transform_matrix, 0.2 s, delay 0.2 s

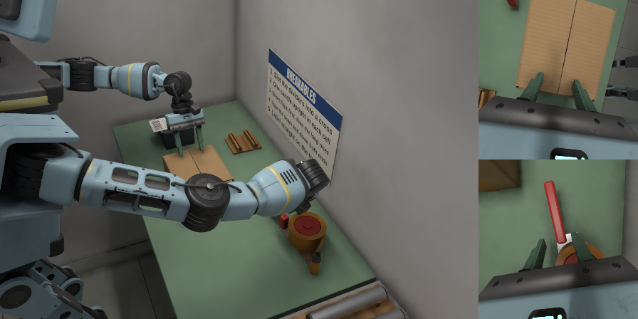R 578 -425 872, 6 39 -92, 99 -16 -1, 50. L 507 -78 931, -14 -40 -91, -94 33 -1, 56. Base. Camera -129 -1009 1794, 52 58 -63, 75 -67 1
right matrix: 0.146 0.988 0.056 0.578 0.906 -0.156 0.394 -0.425 0.398 -0.007 -0.917 0.872; gripper: 0.050
left matrix: -0.301 -0.944 -0.135 0.507 -0.854 0.330 -0.401 -0.078 0.423 -0.005 -0.906 0.931; gripper: 0.056
base: 0.000 0.000 0.000

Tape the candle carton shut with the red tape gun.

right matrix: 0.145 0.988 0.056 0.583 0.906 -0.155 0.394 -0.401 0.398 -0.006 -0.917 0.829
left matrix: -0.301 -0.944 -0.137 0.507 -0.856 0.331 -0.398 -0.078 0.421 -0.003 -0.907 0.928
